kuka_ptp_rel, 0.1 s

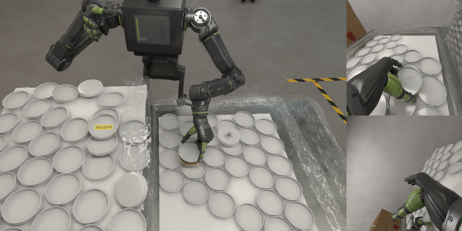R joints 66 35 -21 144 -144 83 -40, 411 -84 480, 44 89 15, 90 -44 -3, 96, tips 15 -12 123, 21 106 124, 4 106 125, -13 107 122, -28 104 102. L joints 44 36 -37 99 23 -80 85, 611 232 72, 31 -35 -89, -75 -66 -1, 64, tips 15 7 124, 15 -99 125, 6 -45 62, -10 -42 56, -22 -42 51. Torso joints 439. Camera 1166 217 880, -67 -7 -74, -11 99 1

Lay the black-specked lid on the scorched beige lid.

L: PTP_REL {A1 -0.30, A2 -0.09, A3 -0.09, A4 -0.18, A5 -0.27, A6 0.38, A7 0.09}
L: GRIP(48.4)
